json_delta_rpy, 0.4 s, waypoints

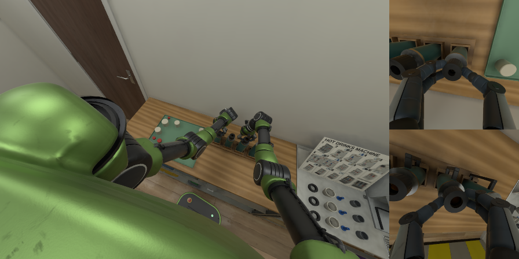R 660 -60 195, 12 -22 -97, 48 -84 25, 37, tips 0 -25 144, 12 27 146, -12 29 146. L 634 134 160, 1 -18 -98, -8 98 -18, 25, tips 0 20 144, 12 -22 146, -12 -22 146. Base. Head 31 58. Camera 92 37 1020, 46 27 -84, 51 -86 0

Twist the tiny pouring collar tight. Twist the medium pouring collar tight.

{"right": {"position": {"x": 1.2, "y": -0.7, "z": -5.2}, "rotation": {"roll": 0.5, "pitch": -0.2, "yaw": -47.8}, "grip": 0.17, "thumb": {"thumb_x": 0.0, "thumb_y": 17.1, "thumb_z": -5.0}, "index": {"index_x": 0.0, "index_y": -16.7, "index_z": -4.1}, "middle": {"middle_x": 0.0, "middle_y": -19.7, "middle_z": -5.0}}, "left": {"position": {"x": 1.5, "y": -0.3, "z": -4.0}, "rotation": {"roll": 0.3, "pitch": -0.3, "yaw": -47.1}, "grip": 0.08, "thumb": {"thumb_x": 0.0, "thumb_y": -18.0, "thumb_z": -6.0}, "index": {"index_x": 0.0, "index_y": 16.0, "index_z": -5.0}, "middle": {"middle_x": 0.0, "middle_y": 16.9, "middle_z": -5.0}}, "head": {"pan": -0.1, "tilt": 0.0}}
